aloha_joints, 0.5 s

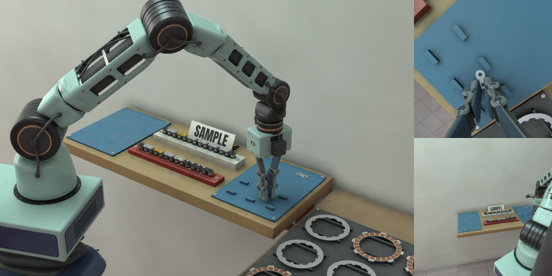R joints 76 46 27 93 -26 47 -83, 323 -450 908, 0 0 -100, 70 -71 0, 8. Torso joints 398. Base. Camera -1154 -693 1846, 85 23 -47, 26 -97 0
[1.322, 0.795, 0.466, 1.630, -0.453, 0.823, -1.442, 0.06, 0.398, 0.000, 0.000, 0.000]

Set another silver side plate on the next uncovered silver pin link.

[1.311, 0.777, 0.472, 1.630, -0.444, 0.844, -1.434, 0.17, 0.398, 0.000, 0.000, 0.000]
